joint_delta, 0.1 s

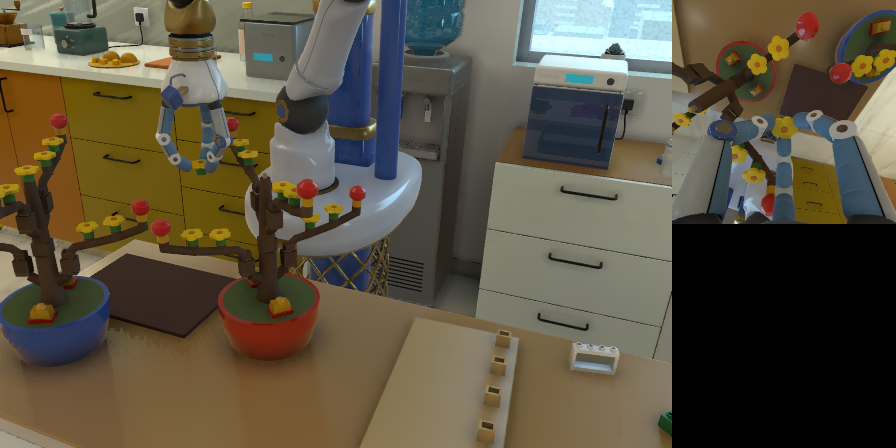R joints -63 36 -85 92 35 85 79, 487 44 286, -1 -1 -100, -23 -97 1, 23, tips 0 -19 146, 18 10 146, -16 10 146. Torso joints 503. Base. Camera 1198 559 585, -84 -35 -42, -39 92 1

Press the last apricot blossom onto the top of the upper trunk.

R483501506425499557550485t500516492i479488487m522489487 B500500500
